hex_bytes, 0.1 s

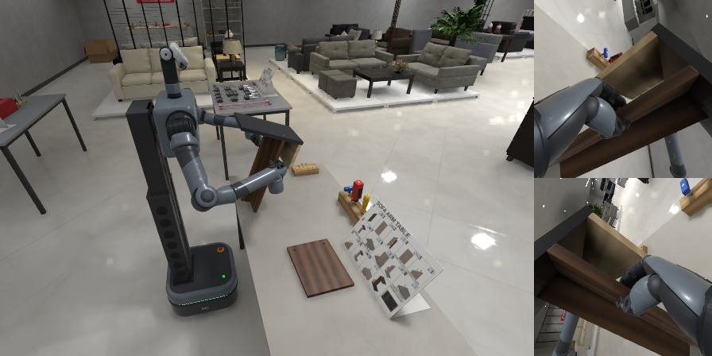R 25 740 1260, -48 -12 87, 78 40 48, 13, tips 14 34 123, 25 63 124, 6 64 124, -14 65 121. L -21 740 1428, -3 -13 -99, -91 -41 8, 14, tips 14 -35 123, 25 -64 124, 6 -66 125, -14 -66 121. Base. Camera 1799, -1 56 83, 100 1 0

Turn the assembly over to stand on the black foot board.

8048617DB80684A8D9FFF8008008008008008008008008008008008007FC79A7E47FF84072BFFF800800800800800800800800800800800800800800800
